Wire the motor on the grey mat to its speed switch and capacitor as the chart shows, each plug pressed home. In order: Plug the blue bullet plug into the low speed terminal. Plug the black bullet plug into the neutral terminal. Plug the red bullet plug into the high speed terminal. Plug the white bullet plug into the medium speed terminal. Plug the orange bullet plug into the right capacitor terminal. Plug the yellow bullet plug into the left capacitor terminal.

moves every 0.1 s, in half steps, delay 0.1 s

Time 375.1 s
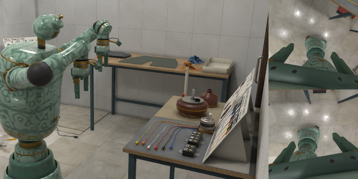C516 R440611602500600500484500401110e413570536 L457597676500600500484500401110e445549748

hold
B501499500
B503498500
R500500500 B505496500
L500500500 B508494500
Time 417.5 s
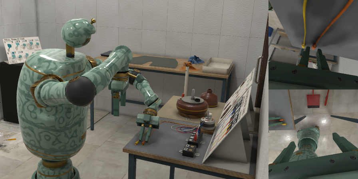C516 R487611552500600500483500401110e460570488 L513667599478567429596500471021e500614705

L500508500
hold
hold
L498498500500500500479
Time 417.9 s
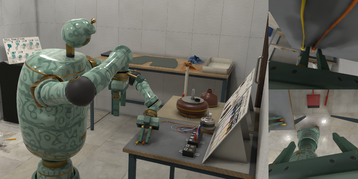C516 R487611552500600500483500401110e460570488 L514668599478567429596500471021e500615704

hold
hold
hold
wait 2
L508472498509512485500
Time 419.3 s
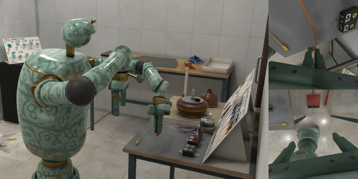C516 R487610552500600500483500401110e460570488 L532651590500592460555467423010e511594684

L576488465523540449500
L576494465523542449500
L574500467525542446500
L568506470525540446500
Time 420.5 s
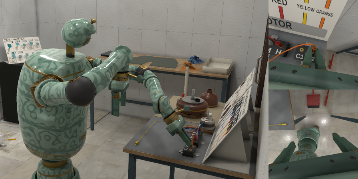C516 R487611552500600500483500401110e460570488 L566657575562575476463501407010e512597656

hold
hold
L500502502
hold
hold
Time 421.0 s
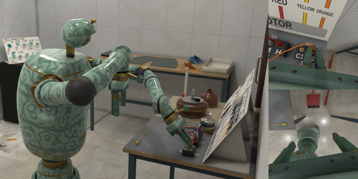C516 R487611552500600500483500401110e460570488 L566657575562575476463500407010e512597656

hold
L498500500
L496500500
L494502500
L496506500
L498510500
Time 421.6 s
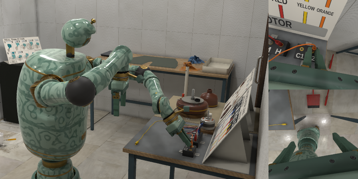C516 R487611552500600500483500401110e460570488 L565658575562575476463500407010e512597656

L500512500
L498512500
L500514500
L500518500
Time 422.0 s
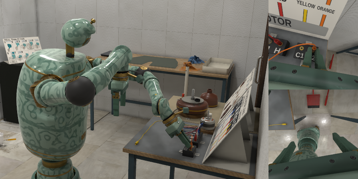C516 R487610553500600500483500401110e460570488 L565659575563574476463500407010e512598656

L498518502
L498522502
L500524502
hold
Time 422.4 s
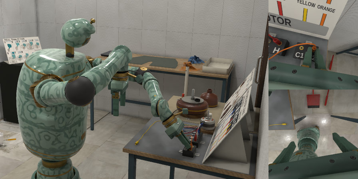C516 R486610553500600500483500401110e460570488 L565661575563573475463500407010e512600656

L500512500
L500506500
L500502500
L500498500
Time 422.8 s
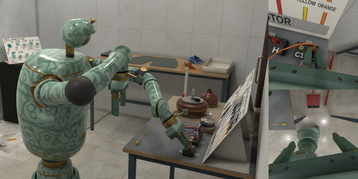C516 R487611553500600500483500401110e460570488 L565661575563574475463500407010e512600656

L500496500
hold
hold
L498496500500500500511
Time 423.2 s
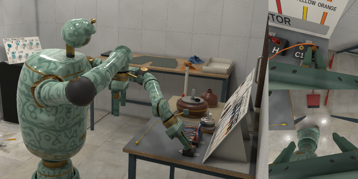C516 R487611552500600500483500401110e460570488 L565661575562575476463500407010e512600656

hold
hold
hold
L490494505
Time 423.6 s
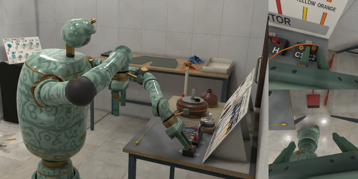C516 R487610552500600500483500401110e460570488 L565661575562575476463500407021e512599656

L473482512498498502500
L453470519493490512500
L435468526486474533500e506466530
L426472529479462549500e504464534
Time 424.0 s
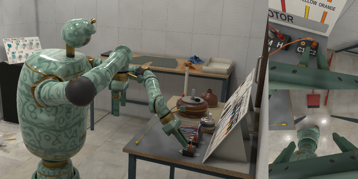C516 R487611552500600500483500401110e460570488 L560657577560577476466497406021e513597660

L420476531475458556500
L416480533475456558500
L414486535475456558500
L414494533475456558500
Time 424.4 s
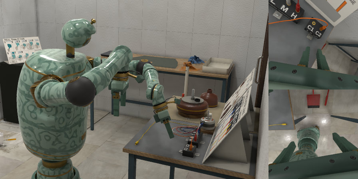C516 R487611552500600500483500401110e460570487 L543652584535591476501474404021e513591669

L414500533475456558500
L416506533475458558500
L420510531473456558500
L426516529475456558500
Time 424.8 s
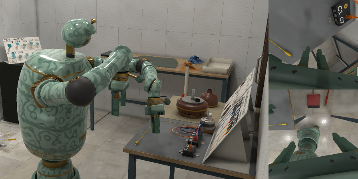C516 R487611552500600500483500401110e460570487 L525652591506594465544466417021e512593682

L432522528475456558500
L441528524473458558500
L451534519473458558500
L463538514477460551500
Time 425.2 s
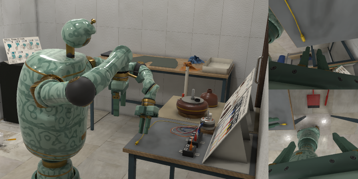C516 R487611552500600500483500401110e460570487 L511656597483582446579479442021e506602698

L479540509482470537500
L488534505489482525500
L494518502
hold
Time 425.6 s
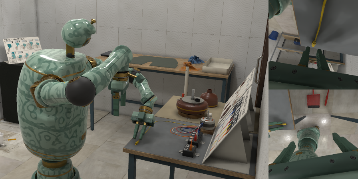C516 R487611553500600500483500401110e460570487 L506664599474568431593499464021e500613706

hold
hold
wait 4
L498504498498498500500
L498512496
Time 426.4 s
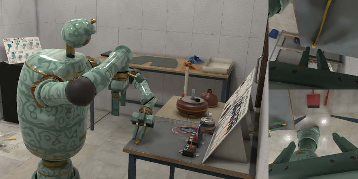C516 R487611552500600500483500401110e460570488 L506665599474567431593500464021e499613706

L498514498
L498512500
L498508500
hold
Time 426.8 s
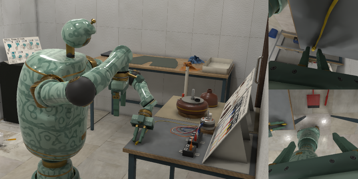C516 R487611552500600500483500401110e460570488 L505668599474567430594500465021e499615706

hold
L500498500500498500479
hold
L500498500500500500500
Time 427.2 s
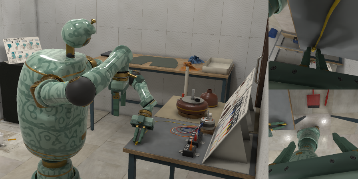C516 R487611552500600500483500401110e460570488 L506668599475567430594500466010e499615706

hold
hold
hold
L508472500507512486500
L518448495514524469500
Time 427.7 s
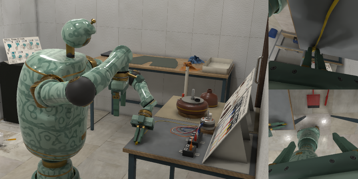C516 R487611552500600500483500401110e460570488 L506668599475567430594500466010e499615706

L533444490520534459500
L549448487523538452500
L561456484523540450500
L571462484523540449500
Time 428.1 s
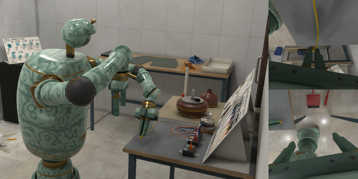C516 R487611552500600500483500401110e460570488 L513657597481581445580480444010e506603698

L581468481523540449500
L587474479523538449500
L591482478523540447500
L593488478523540447500
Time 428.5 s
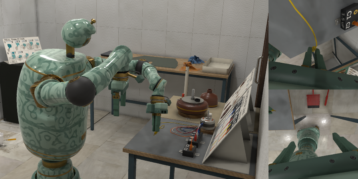C516 R487611552500600500483500401110e460570488 L530650593501593463549467419010e511594684

L591496478523540447500
L589500479523540447500
L585506481523540447500e501504458
L577512481523538447500e500510466
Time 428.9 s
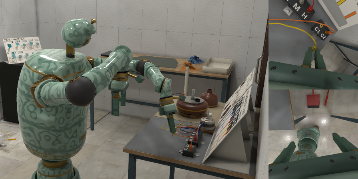C516 R487611552500600500483500401110e460570488 L550649588528593475508471405010e513592672

L565520484521540447500e501518476
L555526487521538451500e499526486
L541530489516530461500
L526530492510520473500
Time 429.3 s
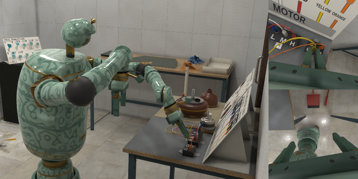C516 R487611552500600500483500401110e460570488 L565652584554581477472492404010e513595665

L514520495505512486500
hold
L498502502
hold
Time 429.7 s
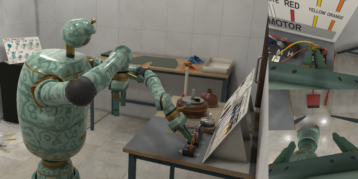C516 R487611552500600500483500401110e460570488 L569656583562575475463500407010e513599664

hold
hold
hold
L500502500
L500506500
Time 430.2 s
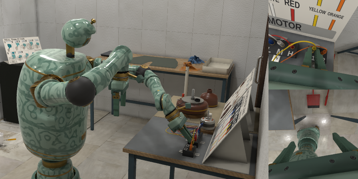C516 R487611552500600500483500401110e460570488 L568657583562575475463500407010e513599665

L500508500
L498510500
L498510500
L498512500
